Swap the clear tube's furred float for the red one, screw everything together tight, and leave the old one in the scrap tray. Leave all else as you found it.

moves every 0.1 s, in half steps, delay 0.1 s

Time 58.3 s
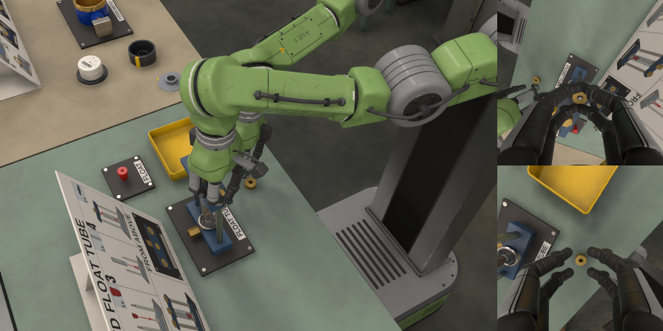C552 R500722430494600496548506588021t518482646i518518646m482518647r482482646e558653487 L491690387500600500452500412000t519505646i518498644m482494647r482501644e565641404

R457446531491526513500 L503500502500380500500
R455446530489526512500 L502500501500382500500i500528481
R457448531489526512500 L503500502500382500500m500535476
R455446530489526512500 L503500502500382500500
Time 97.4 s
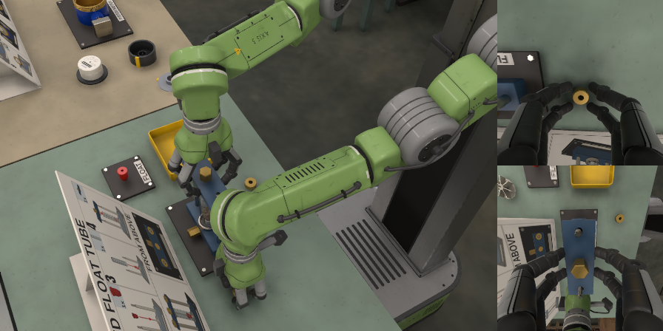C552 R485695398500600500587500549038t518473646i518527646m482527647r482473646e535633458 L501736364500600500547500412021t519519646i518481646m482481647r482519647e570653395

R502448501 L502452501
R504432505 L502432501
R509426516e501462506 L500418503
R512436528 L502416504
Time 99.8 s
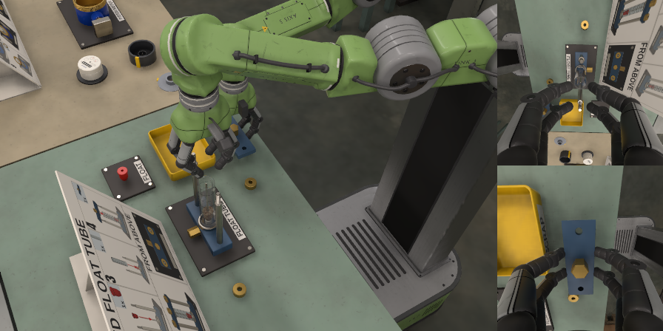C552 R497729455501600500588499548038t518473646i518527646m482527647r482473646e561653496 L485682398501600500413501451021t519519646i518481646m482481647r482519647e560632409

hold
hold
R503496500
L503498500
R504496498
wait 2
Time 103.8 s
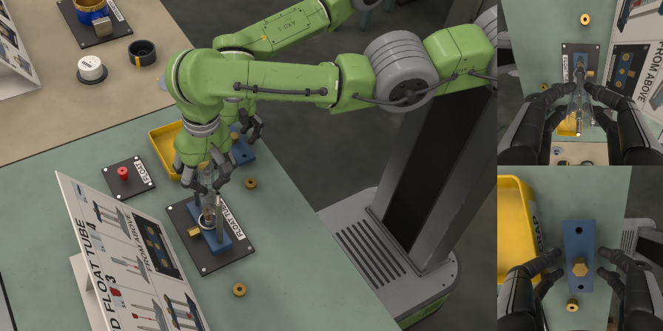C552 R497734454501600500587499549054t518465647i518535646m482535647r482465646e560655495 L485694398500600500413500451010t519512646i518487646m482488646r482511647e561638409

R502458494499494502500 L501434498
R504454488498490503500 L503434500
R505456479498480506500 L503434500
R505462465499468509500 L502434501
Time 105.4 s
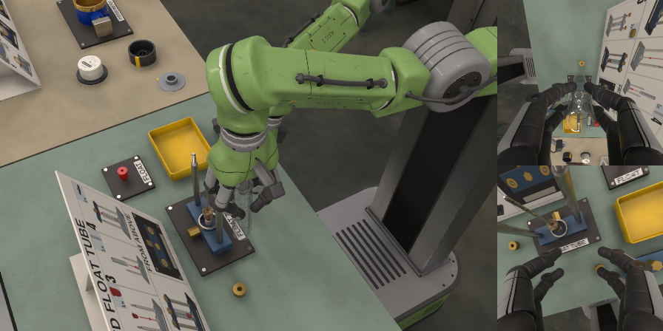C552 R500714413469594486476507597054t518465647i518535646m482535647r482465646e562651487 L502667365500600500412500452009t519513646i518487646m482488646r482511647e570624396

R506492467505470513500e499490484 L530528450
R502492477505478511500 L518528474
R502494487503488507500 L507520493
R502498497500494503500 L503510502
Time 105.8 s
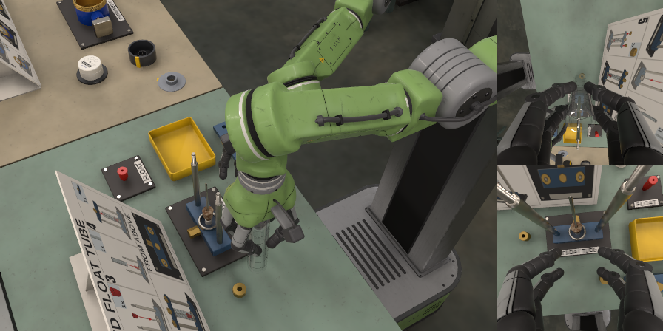C552 R500713406464592483458500591054t518465647i518535646m482535647r482465646e562649484 L507673356501600501412501452009t519513646i518487646m482488646r482511647e573627392

R502498501
hold
hold
hold
hold
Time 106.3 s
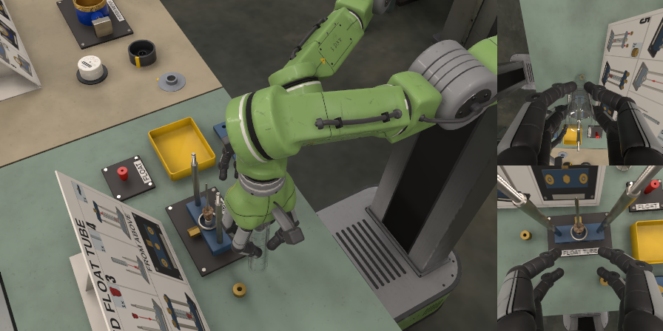C552 R500712406464592483456500590054t518465647i518535646m482535647r482465646e562649483 L508674356501600500412501452009t519513646i518487646m482488646r482511647e574628392

R500500503 L500498503
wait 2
R502498504
hold
R500500503t500503500i500497500m500497500r500503500
R496506499t500508500i500492500m500491500r500508500
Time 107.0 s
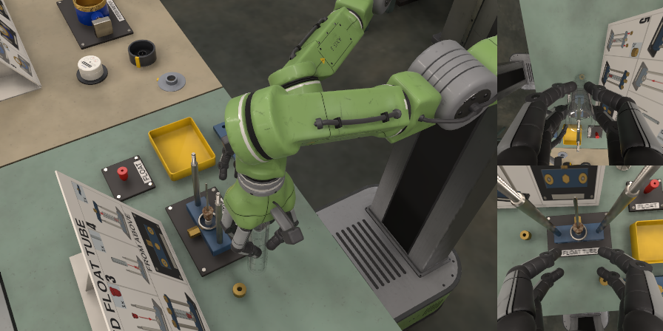C552 R500712406464592483456500590054t518465647i518535646m482535647r482465646e562649484 L507674356501600500412501452009t519513646i518487646m482488646r482511647e574628392

R489512495t500512500i500488500m500488500r500512500
R484520491t500502500i500498500m500498500r500502500
R478524490t500505499i500493499m500493498r500507499
R476526488t500503500i500498500m500497500r500502500
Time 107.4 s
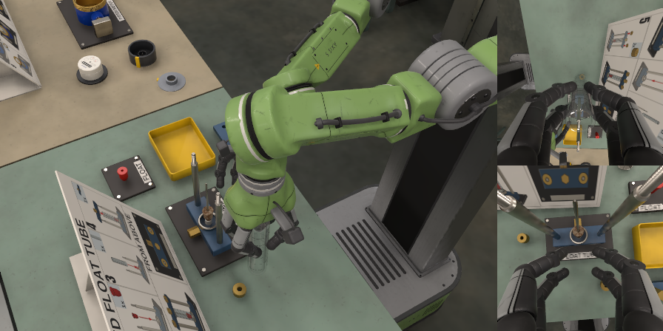C552 R497716404464592483456499590038t518473647i518527647m482527647r482473647e560650482 L507674356501600500412501452009t519513646i518487646m482488646r482511647e574628392

R476524488t500505500i500495500m500495500r500505500
R476522488t500501500i500498500m500498500r500502500
R476520488t500505499i500492498m500492498r500509498
R481516489t500501500i500499500m500499500r500501500
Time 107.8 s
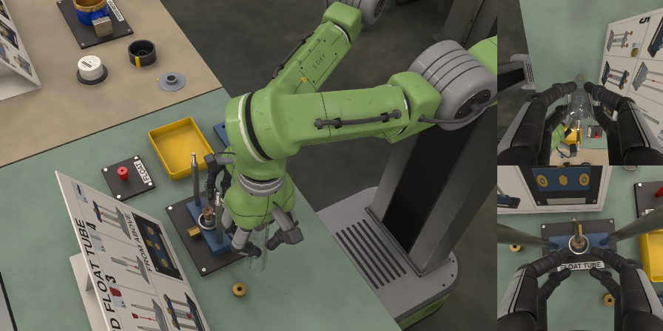C552 R493721402464592483456499590029t518478646i518523646m482523646r482477646e557651477 L507674356501600500412501452009t519513646i518487646m482488646r482511647e574628392

R484514491t500504499i500495499m500495499r500505499
Rt500498501i500502501m500503501r500497501
R497500500i500502501r500498501
Rm500503501
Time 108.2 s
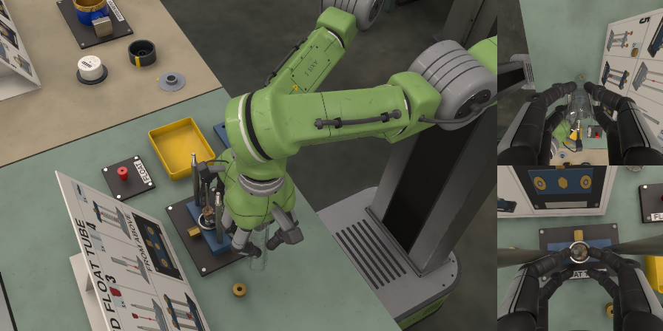C552 R489724400464592483456499590023t518480646i518519646m482519646r482480646e554651474 L507674356501600500412501452009t519513646i518487646m482488646r482511647e574628392

Lt500496499i500505499r500493497
Rt500502500i500498500m500498500r500502500
Rt500505500i500495500m500495500r500505500
R500498500t500505500
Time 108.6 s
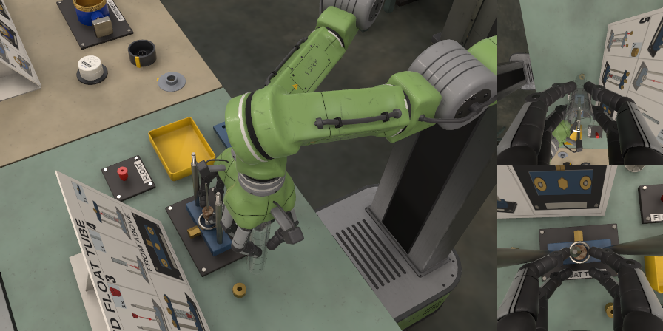C552 R489724400464592483456500590025t518479647i518521646m482521647r482479647e554651474 L507674356501600500412501452009t519512646i518487647m482488646r482511646e574628392

Rt500505500i500495500m500495500r500505500
Rt500500499i500501500m500495500r500505500
Rm500495500r500505500
Rt500499500m500495500r500505500
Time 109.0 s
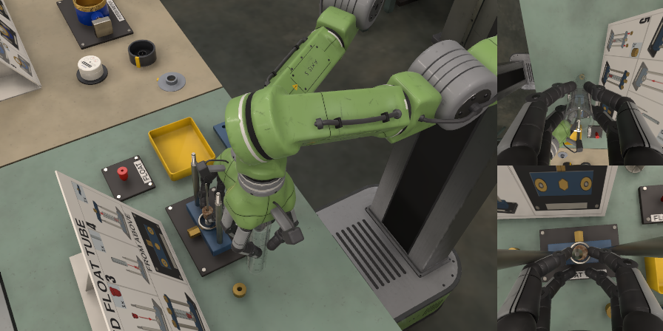C552 R489724400464591482456500590019t518483647i518518647m482514647r482486647e554651474 L507674356501600500412501452009t519512646i518487647m482488646r482511646e574628392

Rm500495500r500505500
Ri500499500m500495500r500505500 Li500506497m500505498
Rm500495500r500505500
Rm500495500r500505500
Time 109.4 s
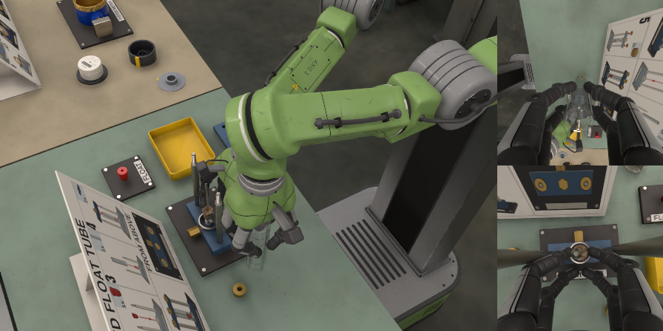C552 R489724400464591482456500590020t518483647i518519647m482509647r482491647e554651474 L507674356501600500412501452009t519512646i518487647m482488646r482511646e574628392

Rt500504498i500495498m500496498r500504498
Rt500508498i500490497m500492496r500508496 Lt499498499i501504499m500503499r501496498
Rt500508498
R500496503t500505499i500493498m500494497r500506497
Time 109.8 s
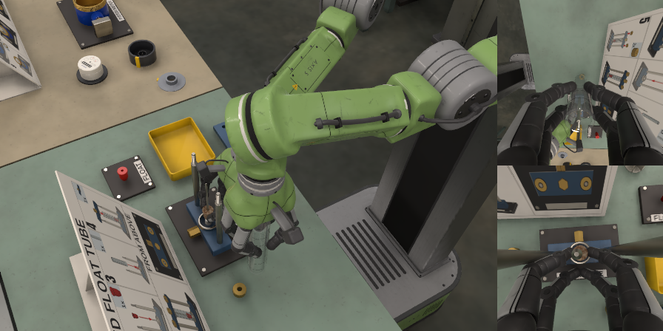C552 R489724400464591482456500590016t518485646i518517646m482506646r482494646e554651474 L507674356501600500412501452009t519512646i518487646m482488646r482511646e574628392

R500486503t500503499i500495498m500496498r500504498
R500472503
R500454503
R502442501i500495499
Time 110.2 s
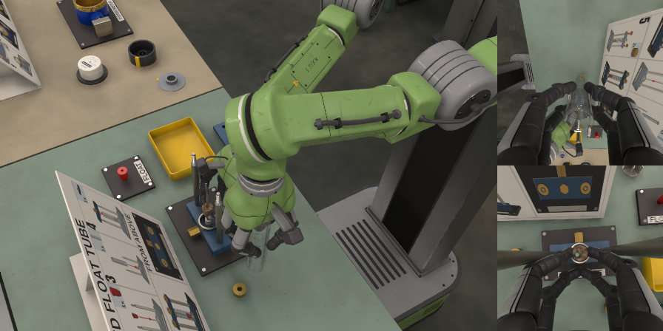C552 R489720400464592483456500590016t518485647i518516646m482506646r482494646e554650474 L507674356501600500412501452010t518513646i518487646m482488647r482511646e574628392

R502434501
R502434501t500504498i500494498m500495498r500505498
R500434503t500505498i500493497m500494497r500507497
R500434503i500492497m500493497
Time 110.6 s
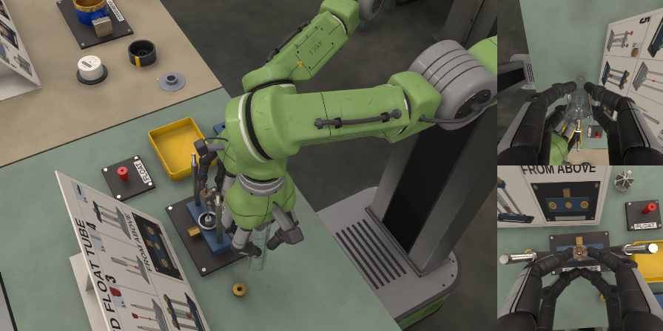C552 R489707400464591482456500590015t518485646i518516646m482506646r482494646e555647475 L507674356501600500412501452010t518513646i518487646m482488647r482511646e574628392

R502432501t500506498m500492497r500508497
R502434501
R503434507
R504436512
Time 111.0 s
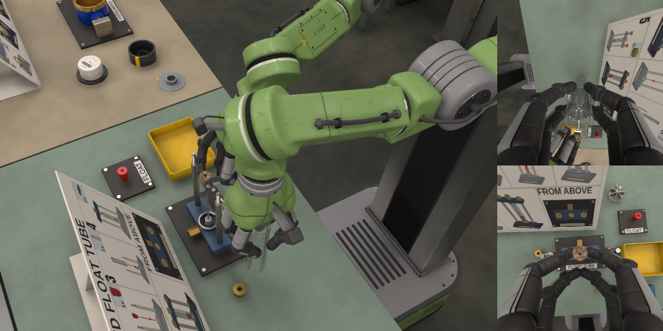C552 R489695400464591482456500590014t518486646i518516646m482506646r482494646e555643475 L507674356501600500412501452010t518513646i518487646m482488647r482511646e574628392

R506450526
R509470543501500498500
R515504566e520518545 Lt500497499i500505498m500504499r500497499e497498498
R518532583501500498500e530532558 Le497496498
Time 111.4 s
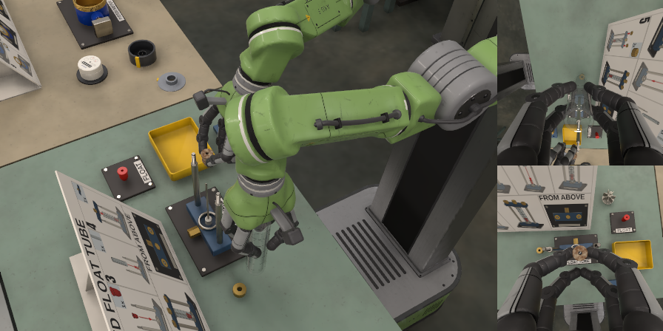C552 R490685406464592482456500590014t518486646i518516646m482506646r482494646e556640479 L507675356501600500412501452010t518513646i518487646m482488647r482511646e574628392

R515552594502500497500
R510558595
R499564592502500497500
R485566587502500497500
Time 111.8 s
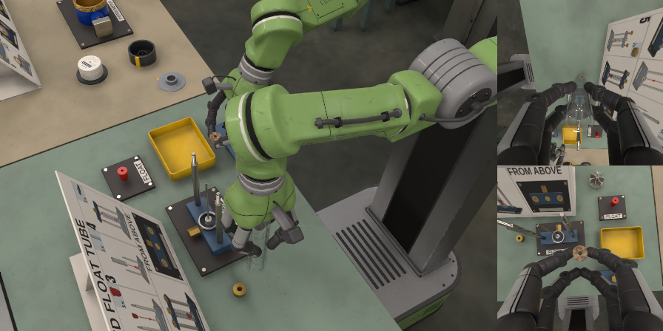C552 R493696424466592483456500590014t518486646i518516646m482506646r482494646e563646492 L507674356501600500412501452010t518513646i518487646m482488647r482511646e574628392

R468566580502500497500
R452566572
R439564563501500498500
R431560554501498498500
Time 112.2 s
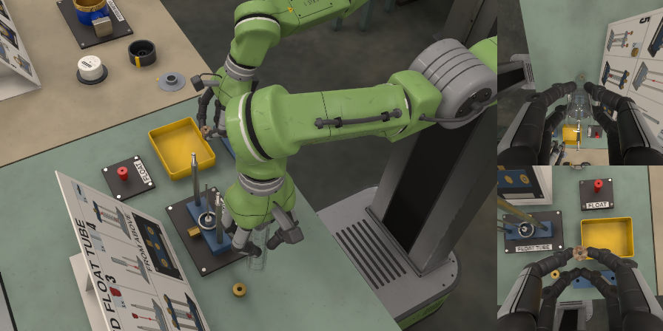C552 R485710440468593484455500590014t518486646i518516646m482506646r482494646e566650498 L507674356501600500412501452010t518513646i518487646m482488647r482511646e574628392

R431554547501498498500
R435548540503500500500
R453534528
R470520518
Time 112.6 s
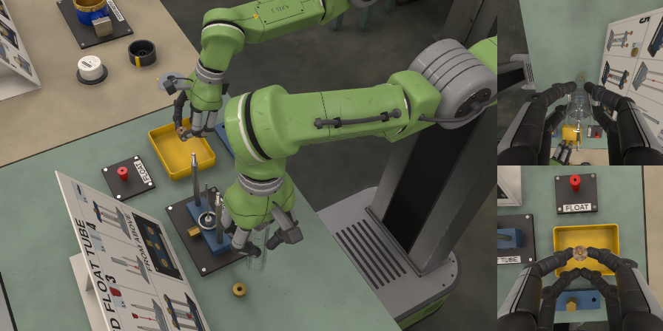C552 R472720448470594484455500589014t518486646i518516646m482506646r482494646e559653496 L507674356501600500412501452010t518513646i518487646m482488647r482511646e574628392

R489508509
R498500503500500500500
R503498500500500500500
hold
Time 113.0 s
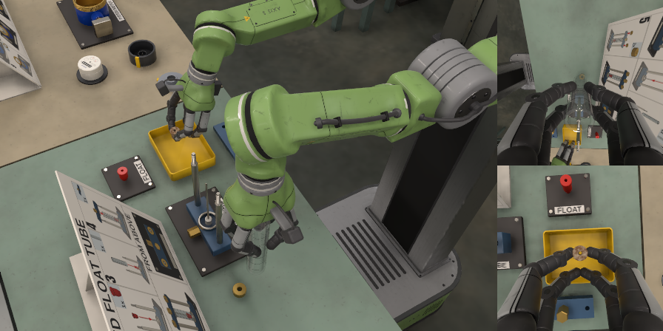C552 R468723451470594485455500589014t518486646i518516646m482506646r482494646e556654495 L507674356501600500412501452010t518513646i518487646m482488647r482511646e574628392

hold
R500506500
R501516498
R501526498
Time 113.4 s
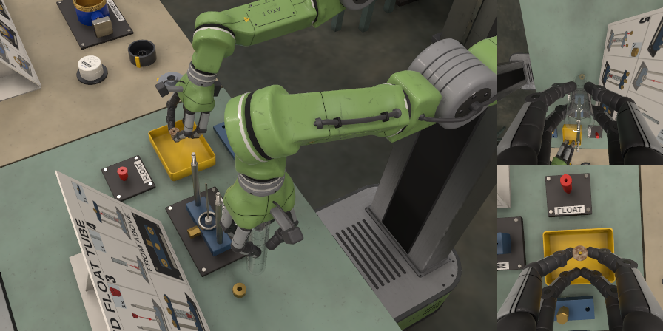C552 R468724450470594485455500589014t518486646i518516646m482506646r482494646e556654495 L507674356501600500412501452010t518513646i518487646m482488647r482511646e574628392

R501530498
R502532501
R502532501
R502528501
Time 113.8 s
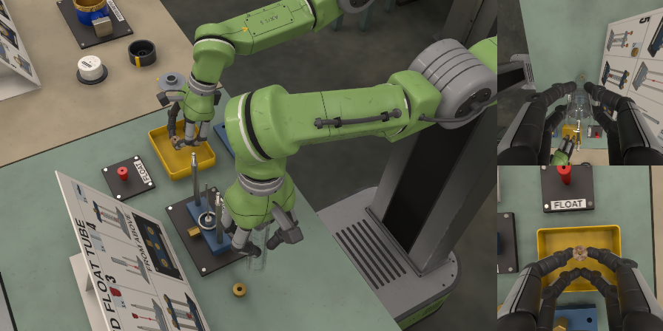C552 R468731450470594485455500589014t518486646i518516646m482506646r482494646e555656494 L507674356501600500412501452010t518513646i518487646m482488647r482511646e574628392

R502522501
R502510501
hold
hold
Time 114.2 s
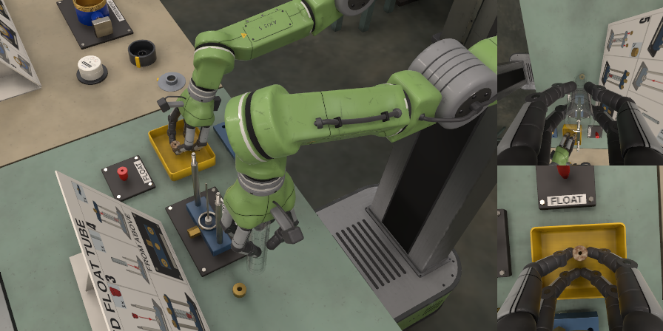C552 R468734450470594485455500589014t518486646i518516646m482506646r482494646e554657494 L507674356501600500412501452010t518513646i518487646m482488647r482511646e574628392

hold
Rt500503499i500496499m500496498r500504498
Rt500499500i500499500m500499500r500501500
Ri500501500m500501500r500499500
Rt500498500i500502500m500502500r500498500
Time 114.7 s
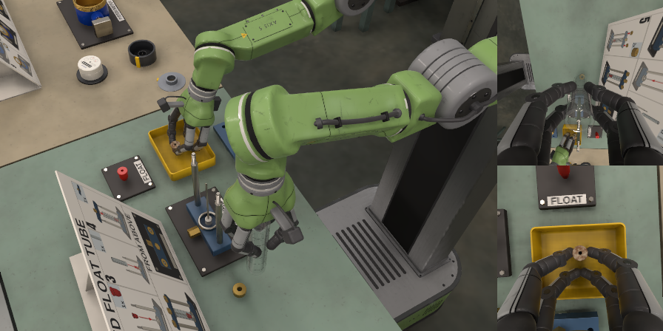C552 R468734450470594485455500589016t518484646i518517646m482506646r482494646e554657494 L507674356501600500412501452010t518513646i518487646m482488647r482511646e574628392

Rt500498500i500502500m500503500r500497500
Rt500497499i500503499m500503500r500496500
Rt500492500i500508500m500515501r500485501
Rt500492500i500509500m500522501r500478501
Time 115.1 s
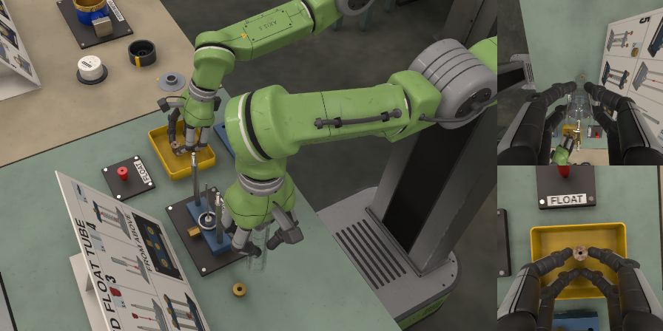C552 R468734450470594485455500589022t518481646i518519646m482508645r482492645e554657494 L507674356501600500412501452010t518513646i518487646m482488647r482511646e574628392

Rt500495501i500506501m500523501r500477501
Ri500501500m500519500r500481500
Rr500487500
Rm500507500
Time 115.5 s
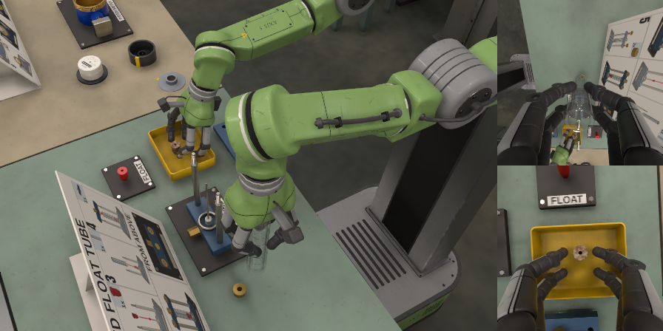C552 R468734450470594485455500589035t518475647i518526647m482531646r482469646e554657494 L507674356501600500412501452010t518513646i518487646m482488647r482511646e574628392

R502496501m500503501r500497501
R502484501m500500501r500500501
R500462500m500496501r500504501
R497440498m500492500r500508500
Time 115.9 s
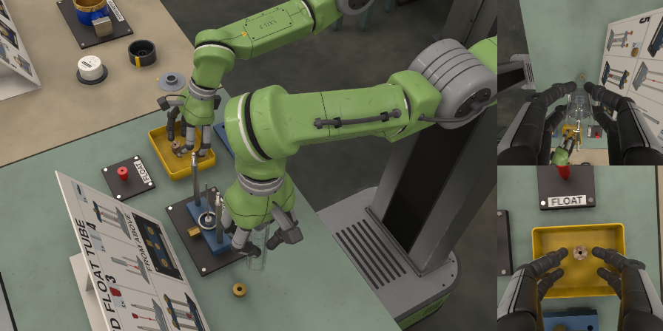C552 R468733450470594485455500589035t518475647i518525646m482535646r482465646e554657494 L507674356501600500412501452010t518513646i518487646m482488647r482511646e574628392

R485438487m500492500r500508500
R463452472500498500500m500494500r500506500
R440476456
R422494443500496500500
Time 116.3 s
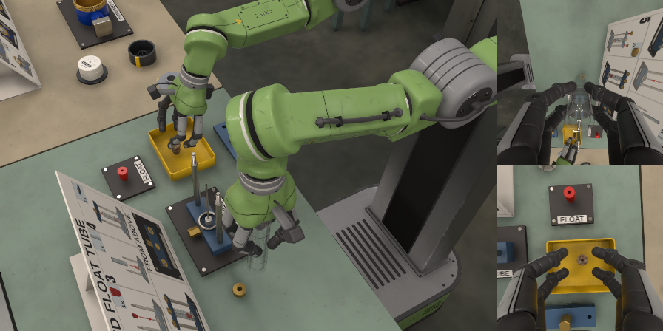C552 R463722446470594484454500589035t518475647i518525646m482526646r482474646e551654492 L508674356501600500412501452010t518513646i518487646m482488647r482511646e574628392

R416504439
R419504441
R437500454499498502500
R460498470
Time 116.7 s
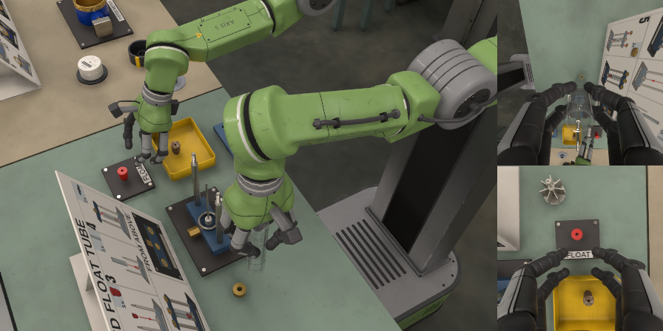C552 R446723434471594484453500588035t518475647i518525646m482525647r482475647e533649482 L507675356501600500412501452010t518513646i518487646m482488647r482511646e574628392

R481498485499498502500
R493498495
hold
hold
